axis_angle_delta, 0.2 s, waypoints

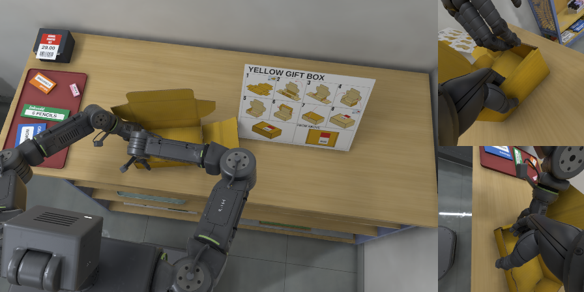R 422 50 117, -20 -24 -95, 60 73 -32, 61, tips 13 2 105, 17 76 105, 3 75 105, -11 77 102, -23 76 91. L 511 110 34, 0 0 -100, -9 100 0, 5, tips 13 -32 103, 17 -50 104, 4 -49 103, -11 -46 101, -23 -51 91. Base. Camera 76 -266 1303, 35 6 -93, 18 -98 0

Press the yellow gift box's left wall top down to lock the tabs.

right position: 1.0 -5.0 1.9; rotation: 0.79 -0.61 0.00 6.6; gripper: 5.1; thumb: 0.0 0.4 0.0; index: 0.0 -0.5 0.0; middle: 0.0 -0.5 0.0; ring: 0.0 -0.5 0.0; little: 0.0 -0.4 0.0
left position: -0.2 0.0 0.0; rotation: -0.03 0.03 -1.00 2.0; gripper: 0.1; thumb: 0.2 -1.5 -0.6; index: 0.0 1.2 -0.5; middle: 0.0 0.4 -0.2; ring: 0.0 0.2 -0.1; little: 0.0 0.0 0.0
base: 0.0 0.0 0.0
